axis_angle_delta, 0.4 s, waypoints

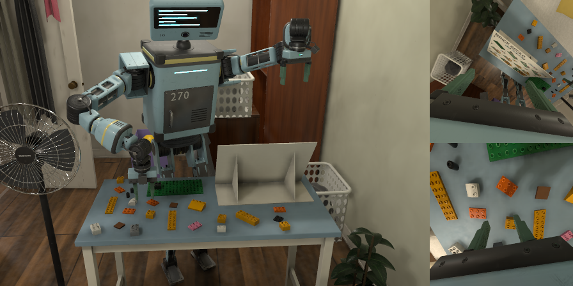R 411 -352 77, -1 0 -100, 31 95 0, 52. L 530 281 513, 0 0 -100, 0 -100 0, 110. Base. Camera 1674 -692 828, -82 43 -38, 47 88 0

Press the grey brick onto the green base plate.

right position: 11.8 -8.1 -1.5; rotation: -0.14 -0.13 0.98 2.6
left position: 0.0 0.0 0.0
base: 0.0 0.0 0.0
